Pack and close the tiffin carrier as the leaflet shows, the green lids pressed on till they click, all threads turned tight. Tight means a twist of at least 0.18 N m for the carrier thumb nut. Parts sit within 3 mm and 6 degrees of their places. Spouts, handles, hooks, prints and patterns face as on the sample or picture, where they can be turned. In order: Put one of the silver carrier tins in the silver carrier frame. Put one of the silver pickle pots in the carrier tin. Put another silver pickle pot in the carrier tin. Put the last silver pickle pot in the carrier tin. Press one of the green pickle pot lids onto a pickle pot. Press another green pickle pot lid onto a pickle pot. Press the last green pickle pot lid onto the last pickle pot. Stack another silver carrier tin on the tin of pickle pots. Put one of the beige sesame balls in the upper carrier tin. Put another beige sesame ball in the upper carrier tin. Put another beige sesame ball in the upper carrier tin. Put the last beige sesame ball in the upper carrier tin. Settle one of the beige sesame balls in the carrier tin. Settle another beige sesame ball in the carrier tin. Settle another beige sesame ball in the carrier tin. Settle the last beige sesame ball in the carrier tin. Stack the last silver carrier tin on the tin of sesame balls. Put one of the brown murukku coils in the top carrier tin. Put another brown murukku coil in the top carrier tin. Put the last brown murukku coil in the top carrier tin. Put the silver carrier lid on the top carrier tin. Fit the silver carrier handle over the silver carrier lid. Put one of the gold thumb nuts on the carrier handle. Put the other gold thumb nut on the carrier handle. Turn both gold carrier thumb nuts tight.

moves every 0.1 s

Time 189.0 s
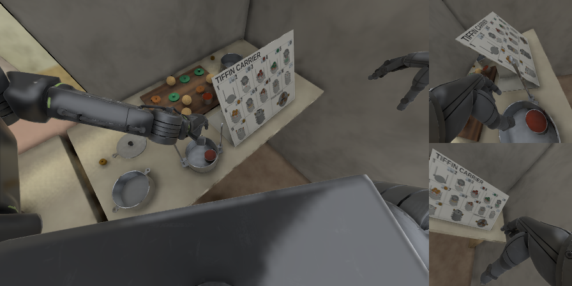C563 R602573320500600500483500599081t513489603i518589604m503590605r489590602l476588586e624563233 L489622320515599495464500407034t513493604i513429605m505463562r492467555l482467550e405548295

L488513533508523512500
L492512535510523511500
L496510536512522509500e515492508
L500508537514522508500e517493509
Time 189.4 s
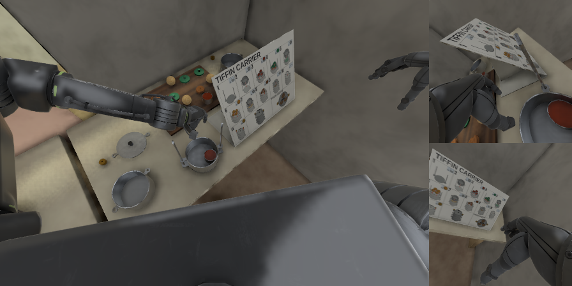C563 R602573319500600500483500599081t513489603i518589604m503590605r489590602l476588586e624563233 L486626331502600502442503418034t513493604i513429605m505463562r492467555l482467550e408544296

L502507537514522508500e520496510
L503507537514522507500e518498509
L504506538514522507500
L504506538515523507500
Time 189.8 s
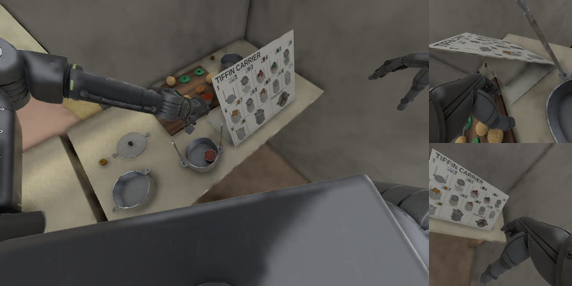C563 R602573319500600500483500599081t513489603i518589604m503590605r489590602l476588586e624563233 L487629343497599516425508435034t513493604i513429605m505463562r492467555l482467550e414543299

L504506538515523507500
L503506538515523507500
L503506538515522507500
L503507537515522507500
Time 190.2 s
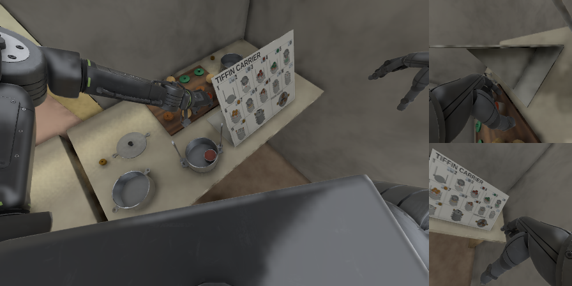C563 R602573319500600500483500599081t513489603i518589604m503590605r489590602l476588586e624563233 L488631355495595532411510456034t513493604i513429605m505463562r492467555l482467550e420544301

L503507537515522507500
L503507537514522507500
L503507538514522507500
L503506538514522507500
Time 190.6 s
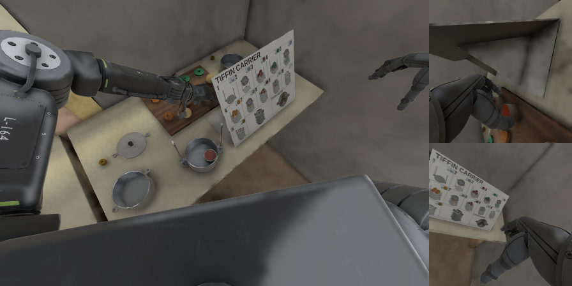C563 R602573319500600500483500599081t513489603i518589604m503590605r489590602l476588586e624563233 L489633368498588547402508480034t513493604i513429605m505463562r492467555l482467550e426549304

L503506537514522506500
L502506536514522506500
L502507530512518505500
L501508521509513504500e516530500
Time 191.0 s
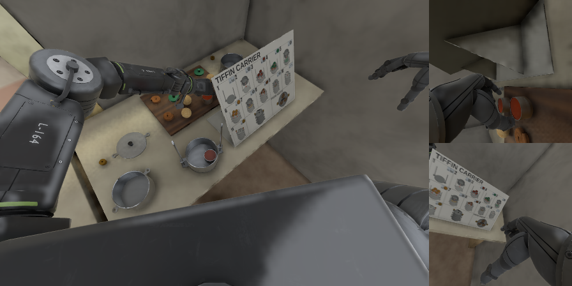C563 R602573319500600500483500599081t513489603i518589604m503590605r489590602l476588586e624563233 L491635380505581558400503504034t513493604i513429605m505463562r492467555l482467550e433557305

L500508512506508503500
L499507506
L499505503502502501500
L499503502
